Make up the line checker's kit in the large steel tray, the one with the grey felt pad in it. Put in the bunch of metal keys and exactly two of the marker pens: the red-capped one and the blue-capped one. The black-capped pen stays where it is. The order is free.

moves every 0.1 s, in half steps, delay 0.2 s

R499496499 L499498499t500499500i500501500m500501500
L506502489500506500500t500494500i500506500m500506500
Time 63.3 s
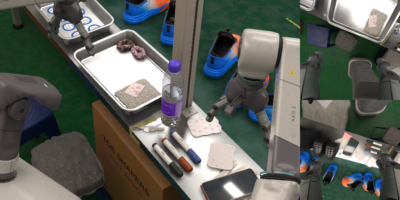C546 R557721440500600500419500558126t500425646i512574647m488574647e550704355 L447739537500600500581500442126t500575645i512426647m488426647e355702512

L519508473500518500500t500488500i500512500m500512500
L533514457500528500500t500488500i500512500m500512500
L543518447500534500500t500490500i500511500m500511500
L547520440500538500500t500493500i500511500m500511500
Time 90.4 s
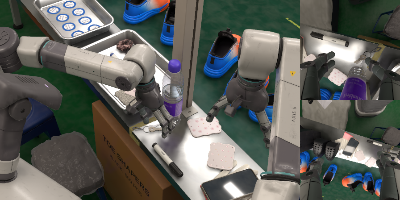C546 R557721440500600500419500558126t500425646i512574647m488574647e550704355 L510785496522597488433524570074t500546645i512456647m488455647e401732517

L496524499
L499516499
L503506492500504500500
L510500482500508500500
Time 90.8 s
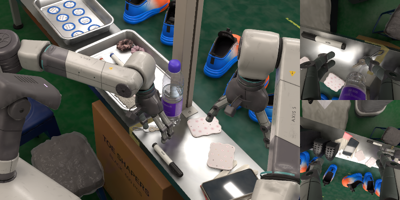C546 R557721440500600500419500558126t500425646i512574647m488574647e550704355 L510791496522597488433524570074t500546645i512456647m488455647e401734517

L519498471501510501500
L524498465501512501500
L530498462501516501500
L536498462501518504500e555500471
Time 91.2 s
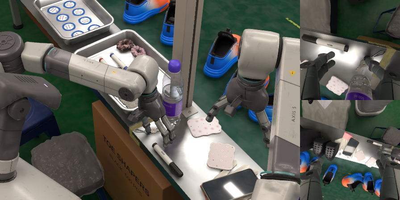C546 R557721440500600500419500558126t500425646i512574647m488574647e550704355 L513792492520597487437523574074t500546645i512456647m488455647e406735515

L541498465501520504500e563498464
L544498468501520501500
L543498469501518501500
L541498471501518501500
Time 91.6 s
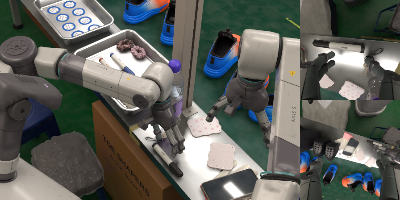C546 R557721440500600500419500558126t500425646i512574647m488574647e550704355 L523792483515598485448521583074t500546645i512456647m488455647e418734508

L543498472501518501500
L543498472501518501500
L537498472501516501500
L530498476501514501500
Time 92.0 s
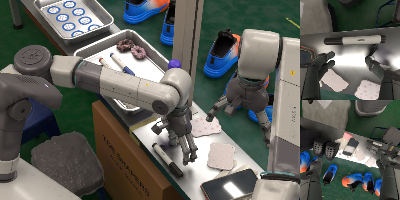C546 R557721440500600500419500558126t500425646i512574647m488574647e550704355 L532792478511598484459519589074t500546645i512456647m488455647e429736499

L523498483503512500500e536500459
L517496486503510500500
L509482492
L501470499501506501500
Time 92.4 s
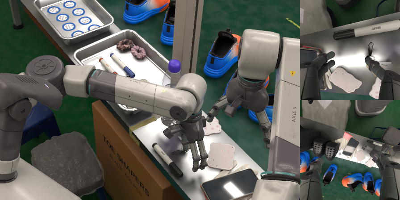C546 R557721440500600500419500558126t500425646i512574647m488574647e550704355 L537793474509598485467517593074t500546645i512456647m488455647e436735491

L494464508507514501500
L490470518511524503500
L487482527513530504500
L485494534514530506500
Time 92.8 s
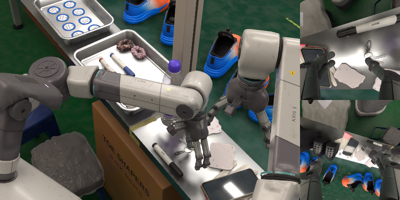C546 R557721440500600500419500558126t500425646i512574647m488574647e550704355 L538787475506599488474514596074t500546645i512456647m488455647e437733489

L484500535517530506500
L484500532516528504500
L488498520508518503500
hold
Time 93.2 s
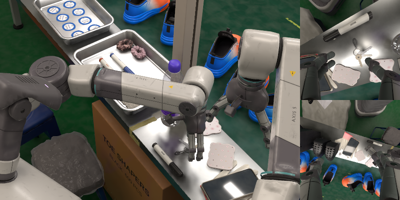C546 R557721440500600500419500558126t500425646i512574647m488574647e550704355 L536787482501600498496502600074t500546645i512456647m488455647e438732488

hold
hold
hold
L496500501500484500500t500498499i500501499m500502499e506498492
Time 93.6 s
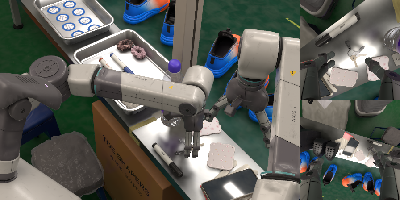C546 R557721440500600500419500558126t500425646i512574647m488574647e550704355 L535787484500600500501500600074t500546645i512456647m488455647e438732488

L496504501500468500500t500493492i500507491m500507491
L496504501501462499500t500489487i500512484m500513484
L497506500500462500500t500489486i500511486m500511486
L497506500500460500500t500491491i500508492m500508492
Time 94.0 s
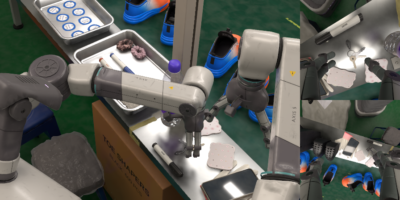C546 R557721440500600500419500558126t500425646i512574647m488574647e550704355 L535788484500600500486500599063t500541641i512461642m488461642e438731488

L496506499500462500500t500494495i500503497m500503497
L496506501501462499500t500497501i500499499m500499499
L496506501500460500500t500503506i500503499m500503499e506502492
L496506501500460500500t500506503i500502500m500501500
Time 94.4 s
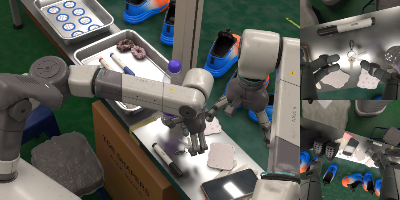C546 R557721440500600500419500558126t500425646i512574647m488574647e550704355 L535790484500600500456500590042t500529630i512470631m488471631e438732488

L497504500500462500500t500499498m500502500
L496506499500462500500t500501497
L496506499500464500500t500496496i500503499m500503499
L496506501500470500500t500500498i500499500m500500501
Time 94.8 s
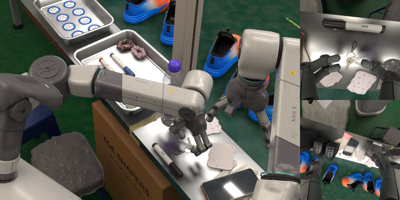C546 R557721440500600500419500558126t500425646i512574647m488574647e550704355 L535791484499600500435500576043t500532632i512472631m488472630e438732488

L496508501501478499500t500500499i500501500m500501500
L496516501t500499500i500499501m500499501
L496524501t500498500i500499500
L497526500e509514492
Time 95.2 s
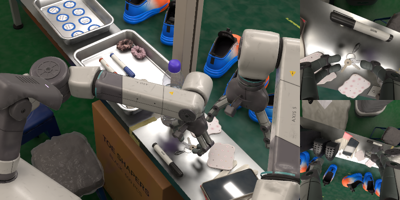C546 R557721440500600500419500558126t500425646i512574647m488574647e550704355 L535794485500600500421500561041t500531629i512473631m488473631e438734489

L497520497499500499500
L497510497
L496502499500500500500
hold
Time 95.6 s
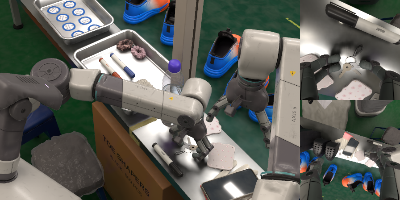C546 R557721440500600500419500558126t500425646i512574647m488574647e550704355 L535799485500600500421500561040t500529629i512472630m488473630e438735489

hold
Lt500495500i500504500m500505500
R497496500
Li500504500
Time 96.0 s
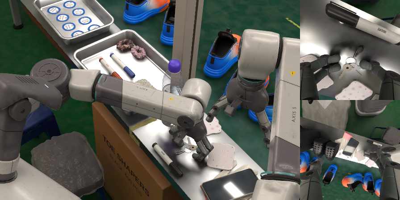C546 R557721440500600500419500558126t500425646i512574647m488574647e550704356 L535799485500600500421500561039t500528629i512472630m488473630e438735489

Li500504501m500504501
Lt500498501i500504501m500504501
Li500504501m500504501
Lt500497500i500505500m500505500
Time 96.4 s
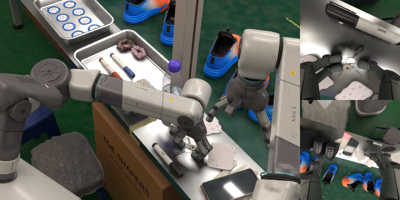C546 R557721440500600500419500558126t500425646i512574647m488574647e550704356 L535799485500600500421500561029t500524629i512477630m488479630e438735489

Lt500501500i500505500m500500501
Li500505500m500499500
Li500505500
Li500505500
